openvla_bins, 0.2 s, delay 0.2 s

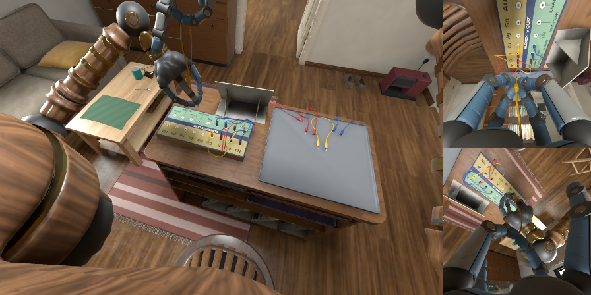R -95 -307 453, -25 47 85, -92 -39 -6, 0, tips 0 -7 166, 128 0 171, 0 8 164, -128 0 171. L -95 -174 678, 50 59 63, -36 -53 77, 6, tips 0 13 178, 16 -1 178, 0 -12 177, -10 0 178. Base. Camera 723, 0 -55 -83

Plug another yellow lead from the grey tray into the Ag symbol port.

131 134 136 130 124 130 0 128 128 128 128 128 128 128 128 128 128 128 128 129 131 134 130 125 130 0 128 128 128 128 128 128 128 128 128 128 128 128 128 128 128
